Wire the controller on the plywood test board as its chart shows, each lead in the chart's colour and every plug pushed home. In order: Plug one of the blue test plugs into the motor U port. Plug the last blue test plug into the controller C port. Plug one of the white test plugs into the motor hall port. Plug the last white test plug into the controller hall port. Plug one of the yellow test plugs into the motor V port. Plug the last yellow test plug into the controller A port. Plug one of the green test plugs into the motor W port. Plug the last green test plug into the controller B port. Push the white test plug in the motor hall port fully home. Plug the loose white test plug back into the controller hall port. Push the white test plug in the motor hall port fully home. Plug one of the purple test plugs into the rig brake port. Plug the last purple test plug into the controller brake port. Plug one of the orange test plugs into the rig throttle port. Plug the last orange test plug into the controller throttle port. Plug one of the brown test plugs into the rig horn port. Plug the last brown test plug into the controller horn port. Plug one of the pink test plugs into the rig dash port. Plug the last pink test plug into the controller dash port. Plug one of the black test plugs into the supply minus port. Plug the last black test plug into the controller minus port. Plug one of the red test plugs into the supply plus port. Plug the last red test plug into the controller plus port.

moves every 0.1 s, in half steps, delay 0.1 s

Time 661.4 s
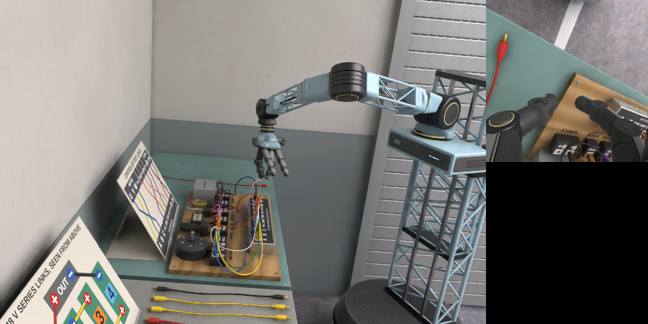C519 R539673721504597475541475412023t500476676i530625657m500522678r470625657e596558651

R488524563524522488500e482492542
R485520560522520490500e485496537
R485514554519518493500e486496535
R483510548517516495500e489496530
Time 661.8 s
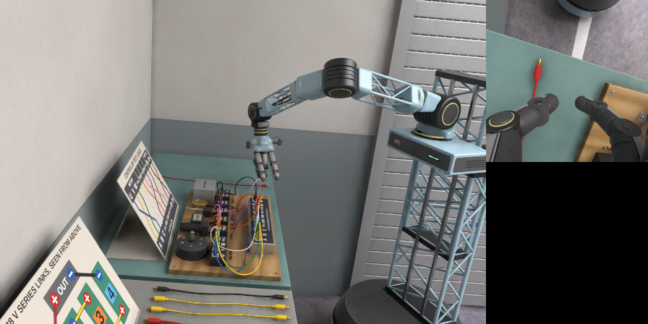C519 R537679735512599489523487403023t500476676i530625657m500522678r470625657e591557660

R484508541516512498500e491496523
R487506530512510499500e494496518
R491504521510506499500e495496514
R493502514506504500500
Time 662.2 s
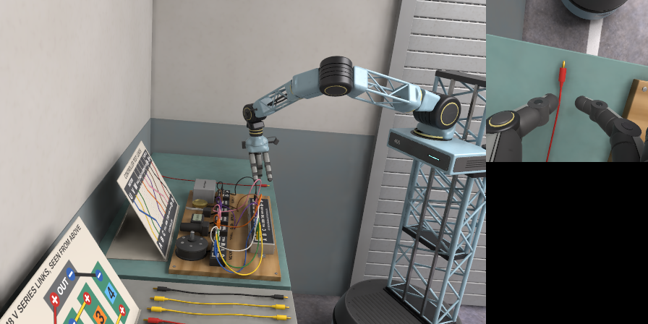C519 R534681744514599499512497401023t500476676i530625657m500522678r470625657e589556667

R498500507
hold
hold
hold
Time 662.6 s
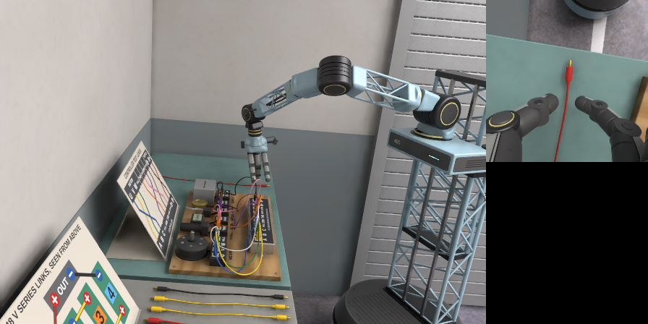C519 R533681746514599501511500401023t500476676i530625657m500522678r470625657e589556668

R497522497500504500500t500502500m500498500
R497544497500508500500t500505500m500495500
R497552497500508500500
R499544498t500505500m500495500
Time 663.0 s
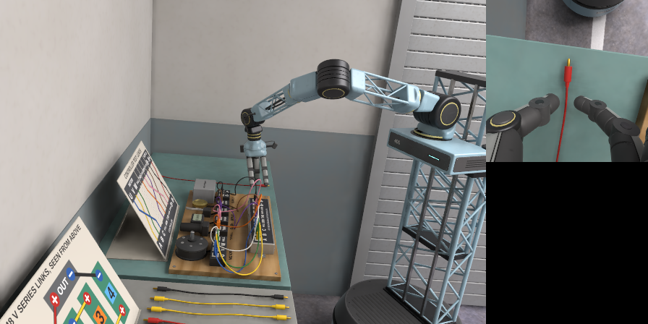C519 R532687746514599501507500400018t500478676i530625657m500519678r470625657e588560668

R502528499501502502500t500505500m500495500
R500514500t500505500m500495500
Rt500502499i500499500m500497499r500499501
Rt500508497i500495504m500489495r500495504
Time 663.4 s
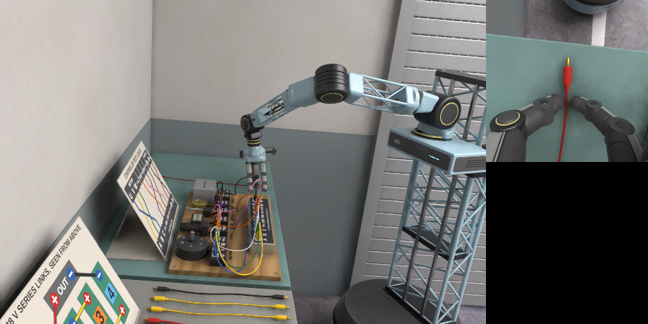C519 R532692746514599501505500400007t500483676i530625657m500514678r470625657e587564669

Rt500512495i500493506m500482492r500493506
Ri500492506r500493506
R507500502t500506498i500492506m500493497r500492506
R532502504t500496502i500506495m500506503r500506495
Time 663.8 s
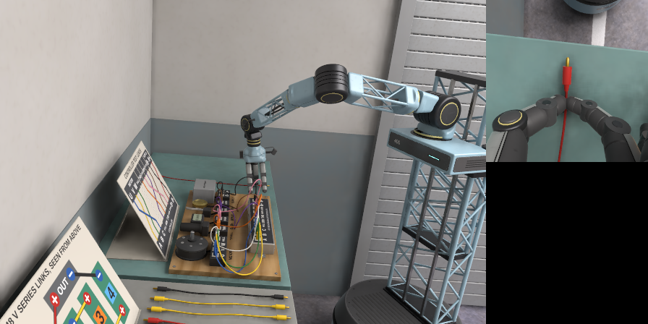C519 R532693746513599501505500400000t500488674i530617663m500506675r470618662e587564669

R566502506500502500500t500499501i500507495m500501501r500505496
R600502503500506500500t500502500i500500501m500495499r500499500
R620504502499508498500t500501500i500492506m500496499r500492506
R629510502499506498500i500492506
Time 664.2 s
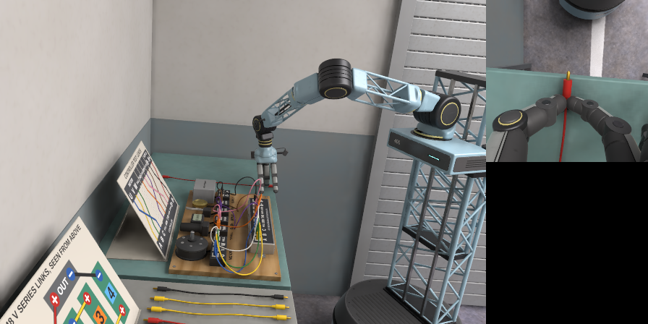C519 R548693747513599501503500400000t500488674i530620661m500508676r470618662e589559666

R627514502i500494504m500498500r500492505
R606512501t500497502i500511491m500505502r500510492
R575502501r500511491
R539498500i500510492r500510492
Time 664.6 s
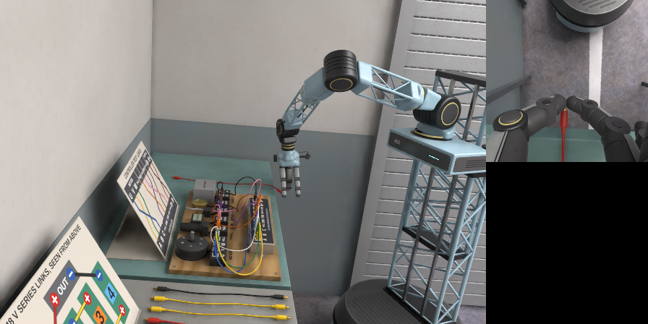C519 R570695747513599500501500400000t500487675i530615665m500509677r470613666e592551663

Rr500505496
R502500499
hold
R496500501499500498500t500499500m500502500
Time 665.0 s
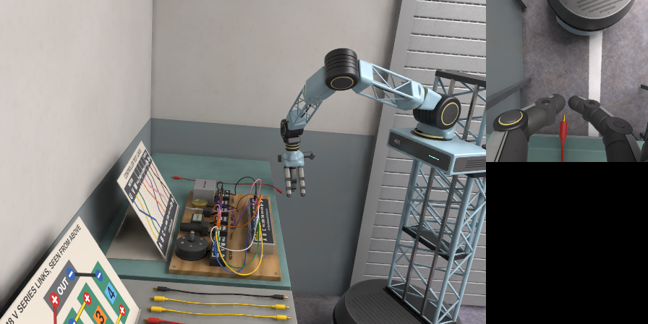C519 R576695747514599500501500400003t500485676i530625657m500512678r470625656e592550663

R480498501498498494500t500495500m500505500
R462496504496496493500t500492500m500509500
R445494504491496490500t500491500m500509500
R439494505489494488500
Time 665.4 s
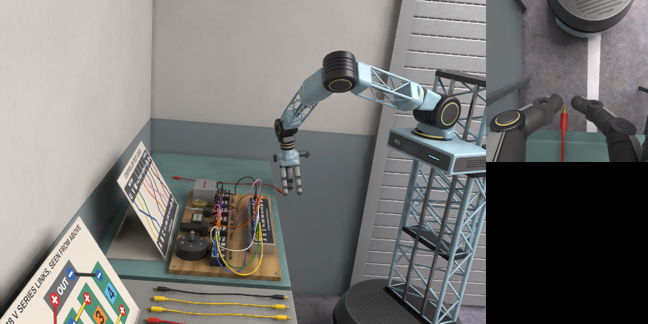C519 R570694747518598498503498400014t500481676i530625657m500518678r470625656e591552664

R443506504491494488500
R453518502491496490500
R477530500
R498532499498498499500
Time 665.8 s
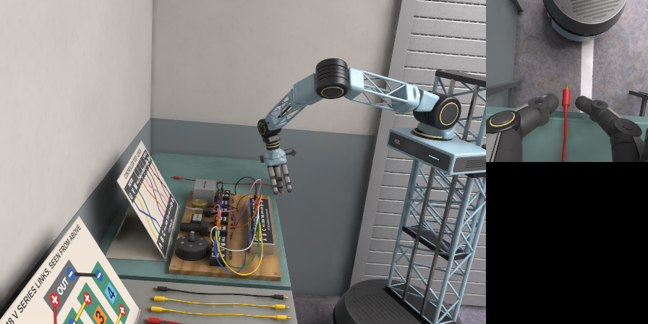C519 R560695748526596493506491401023t500476676i530625657m500522678r470625657e587559671

R506520498
R503506497
R502500499
hold
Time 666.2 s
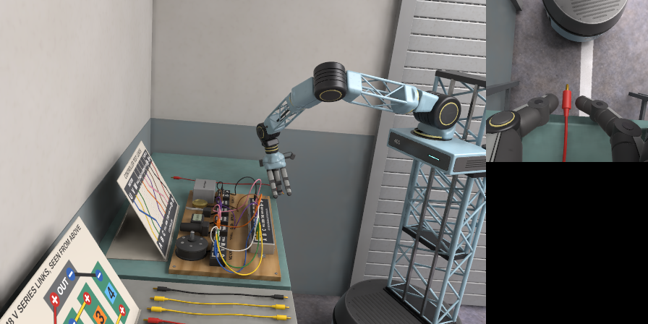C519 R560700747527596492507490401023t500476676i530625657m500522678r470625656e586563672

Rt500502500m500498500
R498496501t500506500m500495500
R498492499
Rt500506500m500495500
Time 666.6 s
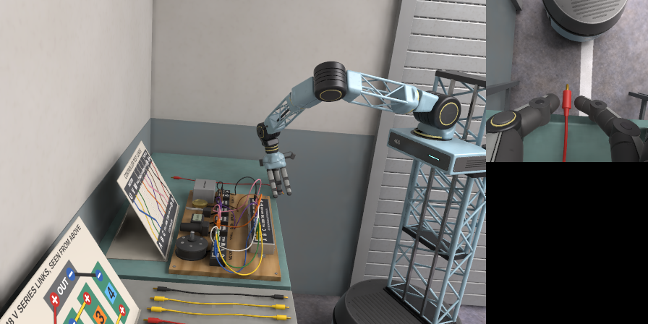C519 R560699747526596492507490401020t500477676i530625657m500521678r470625656e586562672

Rt500506500m500495500
Rt500505500m500495500
Rt500501500m500499500
Rt500508496i500498502m500486494r500497503
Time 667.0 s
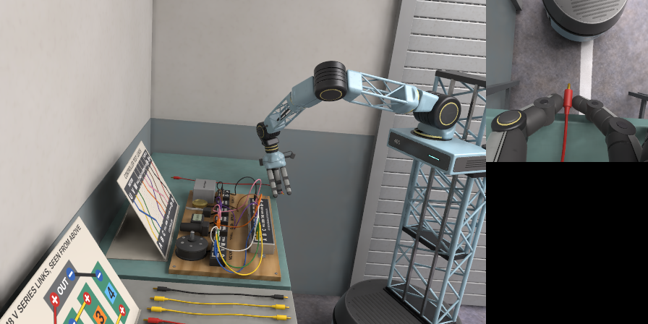C519 R559699747526596492507490401010t500483677i530625657m500516679r470625656e586562672

R502502501t500517492i500494505m500473487r500493506
R516508500t500523488i500492507m500465480r500493506
R533516500501502504500i500492506m500466481r500492506
R535530499504504514500t500522489i500492506m500466481r500492506
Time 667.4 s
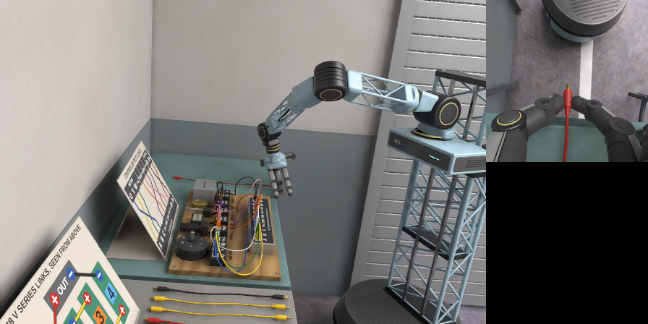C519 R562700747526596492507490401006t500485675i530619662m500514677r470621660e586562672

R529540499508506525500i500492506r500492506
R518540499511508528500i500492505r500492505
R514536498511508526500i500492505r500492505
R508528498508506523500i500493504r500492505
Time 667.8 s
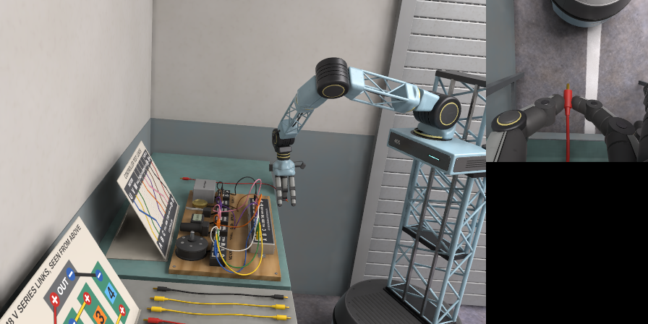C519 R566707747511599495503495400006t500485675i530611668m500514677r470612667e587559670

R504518499506504517500i500492504r500492505
R504508501i500493504r500492505
Ri500493503r500492504
R500500500i500494503
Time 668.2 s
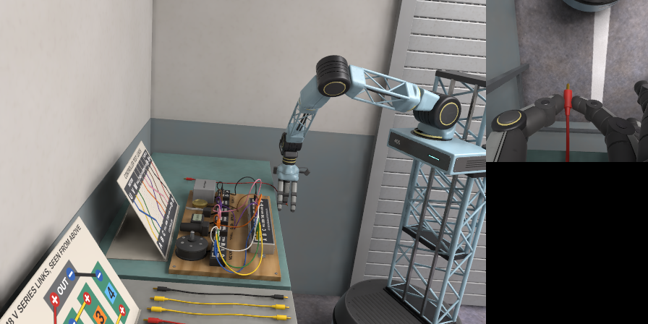C519 R568711747500600500500500400006t500485675i530600674m500514677r470601673e587557671

hold
Ri500497501r500497501
hold
Rt500520490m500467482
Rt500510496i500501500m500483493
Rt500499500m500499500r500502499
R500498500m500501500
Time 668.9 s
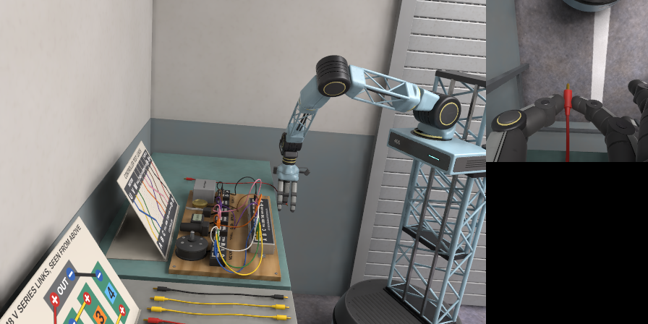C519 R567711747500600500500500400006t500485675i530595676m500515678r470595676e587557671

hold
Rt500500499m500500499
Rt500499499m500500499
Rt500494500i500504498m500504500r500504499
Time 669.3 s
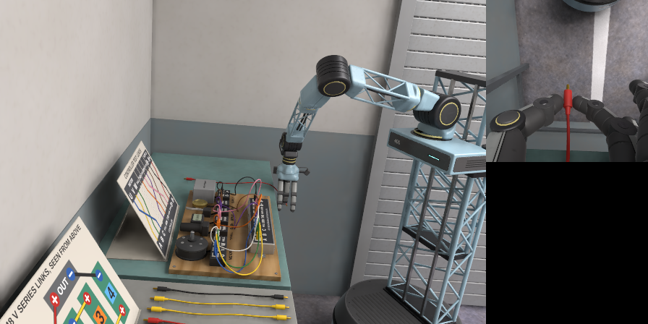C519 R567711747500600500500500400011t500483675i530595676m500517678r470596675e588557671

Rt500489500i500516491m500509500r500515492
Rt500489501i500517490m500509500r500519488
Rt500493501i500516490m500505500r500516489
Ri500515489r500514489
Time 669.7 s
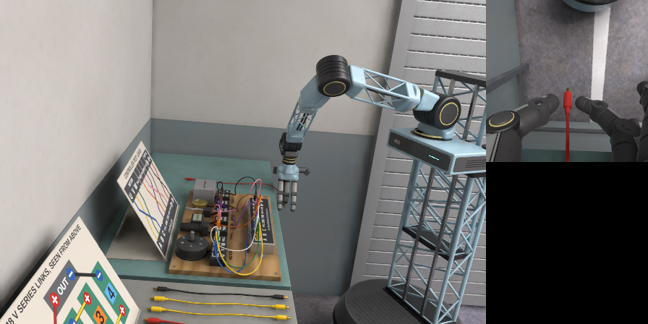C519 R567711747500600500500500400025t500475675i530607670m500524678r470608669e587557671

Ri500512491r500509493
Ri500509493r500506495
Rr500504497
hold
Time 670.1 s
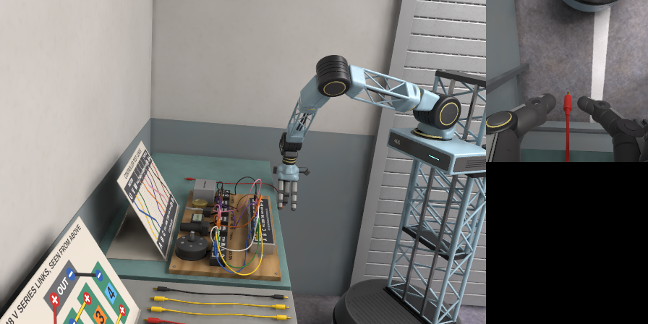C519 R567711747500600500500500400030t500472676i530623659m500526678r470622659e587557671

hold
R500488500501500502500
R502466501499500504500
R505464503497496511500e509462504
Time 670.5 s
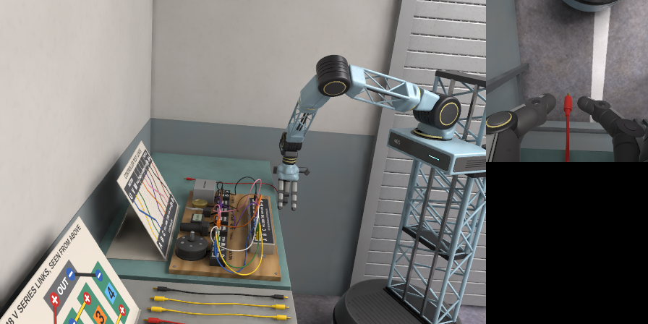C519 R567710747499600500500500400030t500472676i530625657m500526678r470624657e588556670

R510480508495492522500e502476516
R513498511495488530500
R514502513496488534500
R514502513496488534500
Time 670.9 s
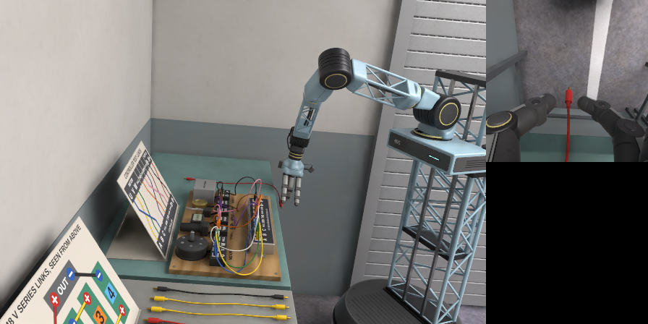C519 R569706748485599497506498400030t500472676i530625657m500525678r470624657e588551674

R514504513496488534500
R514504513495488534500
R514504513495488534500
R514504513495488534500
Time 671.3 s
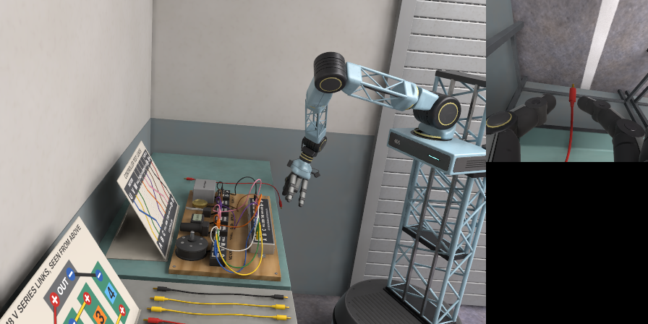C519 R571706751462592492515498401030t500472676i530625657m500525678r470624657e585556679

R514506513495488534500
R511506512495490530500
R511504510496492524500
R507502504498494515500
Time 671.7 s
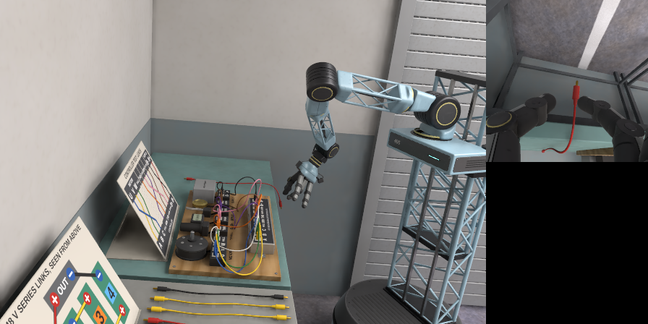C519 R573707753443581485523499403030t500472676i530625657m500525678r470624657e581567689

hold
hold
R491500490500500492500
R480502478499500482500
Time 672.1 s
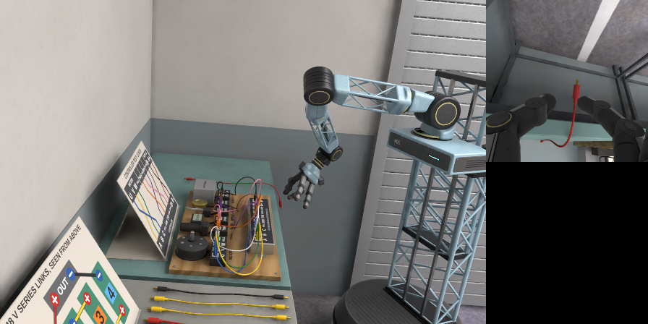C519 R574707754438577483526500403030t500472676i530624657m500525678r470624657e580571693

R467510469497500474500
R463520468499500473500e513474455
R467528478500498484500e506500467
R478530485500500494500
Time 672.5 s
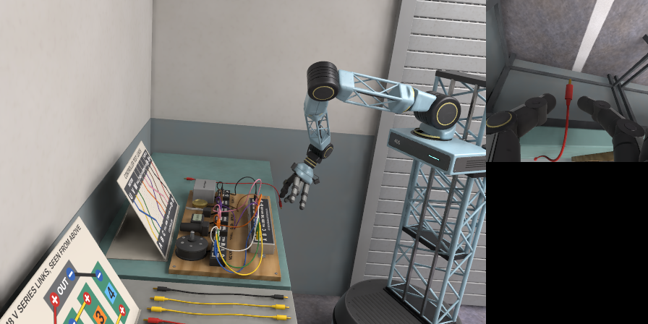C519 R568709748451585482526495404030t500472676i530624657m500525678r470624657e582565685

R488522495
hold
hold
hold
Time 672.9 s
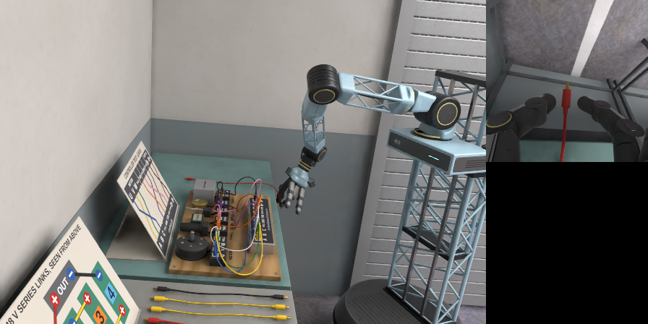C519 R565714746453587482526494404030t500472676i530624657m500525678r470624657e582567683

Rt500502500m500499500
R498500499t500505500m500496500
Rt500505500
Rt500505500m500496500
Rt500505500m500496500
Rt500505500m500496500
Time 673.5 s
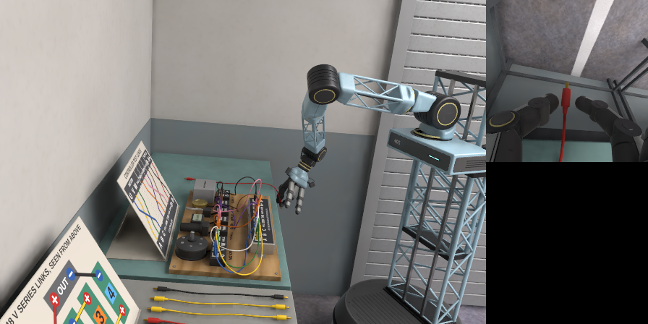C519 R565714746453587482526494404022t500476676i530624657m500522678r470624657e582567683

Rt500505500m500496500
Rt500505500m500496500
Rt500505500m500496500
R502496499t500505500m500496500
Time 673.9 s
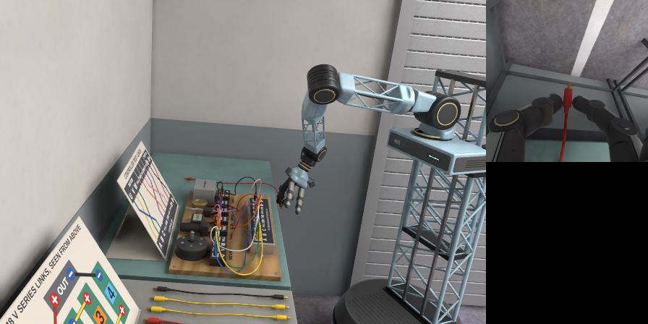C519 R565714746453587482526494404012t500482676i530624657m500517678r470624657e582567683

R515480500t500504499m500494498
R527460501501500498500t500512494i500497503m500480491r500494505
R525434500503508489500t500519490i500493506m500468483r500493506
R516412498505516478500t500521488i500491508m500466481r500492506e538392457
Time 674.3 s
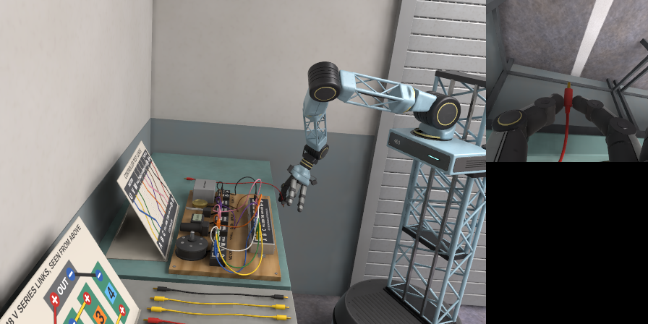C519 R568710746454587483526495403008t500485676i530624658m500516678r470623658e583563682

R507400496507520471500t500521489i500492506m500466481r500492506e553376451
R501402496508520469500t500521490i500492506r500492506e561376455
R498402499508520469500i500493505r500492505e563382463
R502398501509516473500r500492505e564394469
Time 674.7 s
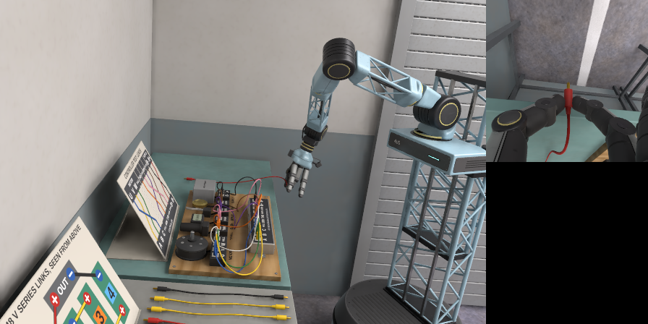C519 R570690746468594492512495401006t500486675i530611668m500515677r470614666e593539673

R506394500508512475500r500492505e566410466
R510386499506510476500i500501499r500492505e565426464
R516374500503506479500r500492505e568432460
R523366500501502481500r500492504e567438458
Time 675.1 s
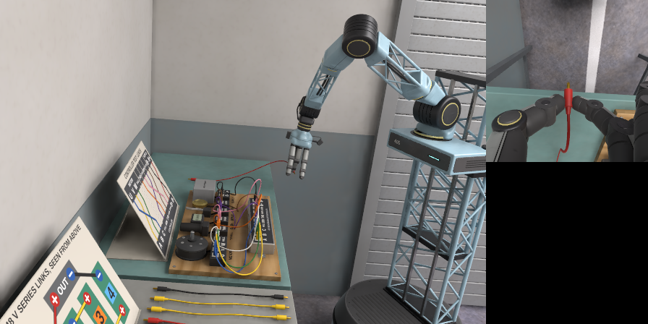C519 R572671746483599498503499400006t500486675i530606671m500515677r470605671e607519667

R525364502501500481500
R525364502501500481500
R525364502501500481500r500497501
R525364502501502481500
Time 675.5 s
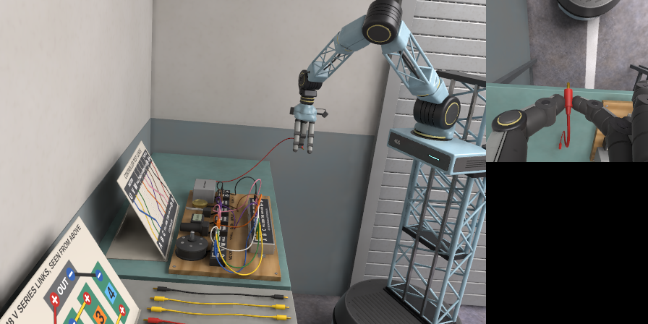C519 R578639746497600500501500400006t500486675i530603673m500515677r470596676e622506659

R525364500499502480500
R525364500499500480500
R525364502501500481500
R527364501501500481500
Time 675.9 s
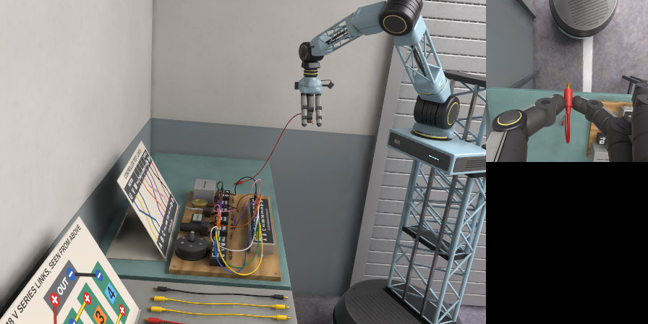C519 R583613746508600500501500400006t500486675i530603674m500515677r470594676e634498655

R526364497499500480500
R525394477499500480500
R523448438501500481500
R515514414500500484500
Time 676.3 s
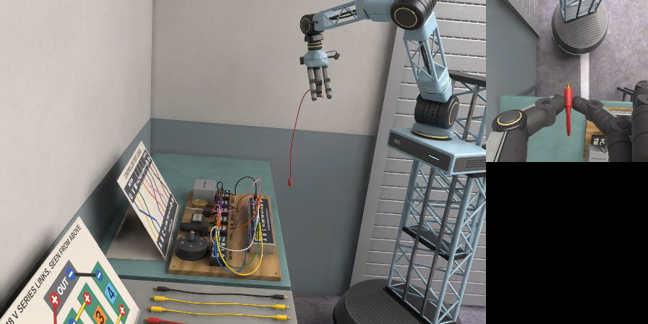C519 R590582745522598500501500400006t500486675i530603674m500515677r470594676e642493653

R503574415
R492610430500502494500
R491622434
R492614438499500496500
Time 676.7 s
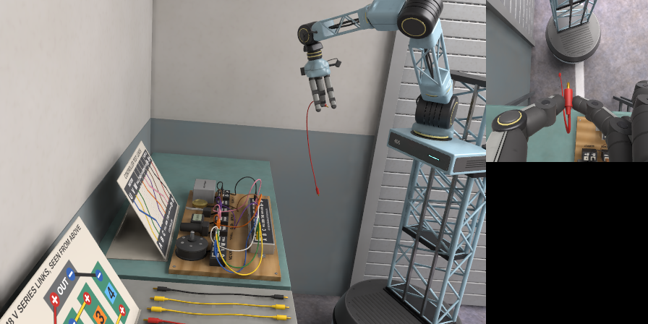C519 R591594728529596500501500400006t500486675i530603674m500515677r470594676e643501641

R493596450
R494574462
R496554470
R499532480
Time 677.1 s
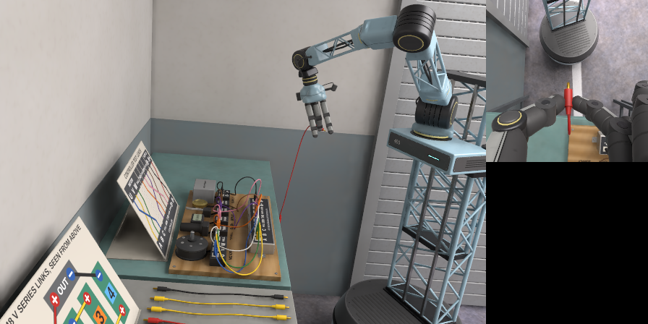C519 R590614717531595500501500400006t500486675i530603674m500515677r470594676e639511633

hold
R500502500500500500500
hold
hold
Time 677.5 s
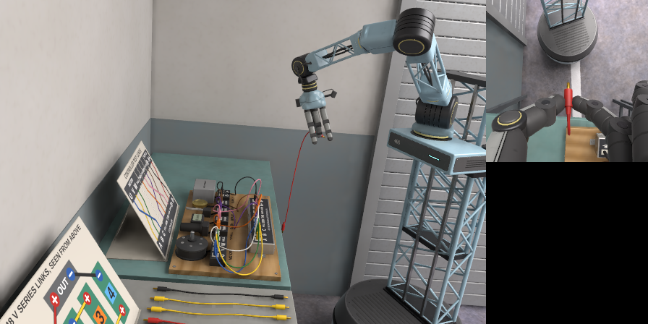C519 R589620714531595500501500400006t500486675i530603674m500515677r470594676e638513631

hold
R501498502
hold
hold
